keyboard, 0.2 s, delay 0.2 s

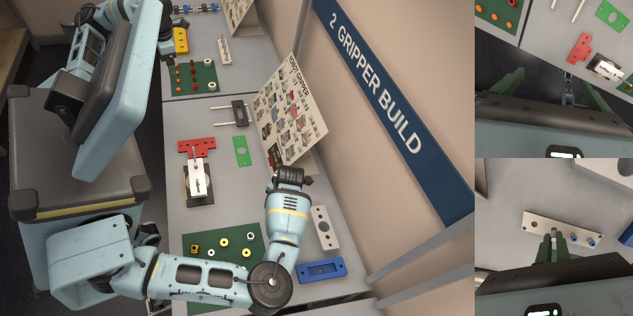R 169 913 427, 1 100 0, 65 0 -76, 10. L -219 662 837, 0 100 0, 41 0 -91, 110. Base. Camera 971, 2 82 57, 100 -3 0

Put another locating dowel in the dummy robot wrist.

R> x10
